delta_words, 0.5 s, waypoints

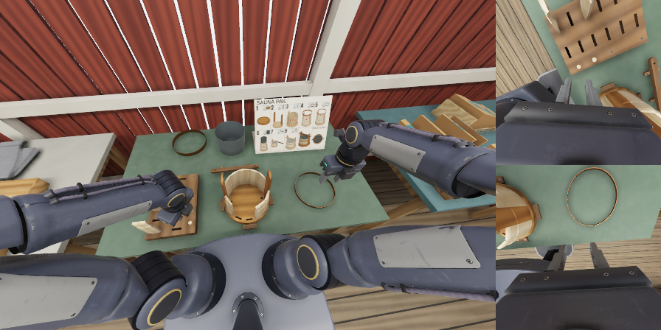R 290 511 295, 0 100 0, 99 0 13, 45. L -231 568 194, -18 98 8, 36 0 93, 26. Base. Camera 771, 0 82 57, 100 0 0

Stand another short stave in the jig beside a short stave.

R right 0 tipaway 0 L left 164 down 21 near 23 tipnear 2 ccw 28 tipright 11 B500500500
